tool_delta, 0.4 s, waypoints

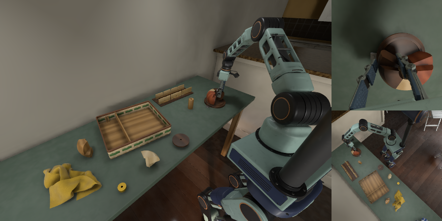R 413 573 994, 0 100 0, -51 0 -86, 53. Base. Camera 643, -1 60 80, 100 1 0

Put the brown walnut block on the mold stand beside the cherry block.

R500500502500500500497 B500500500
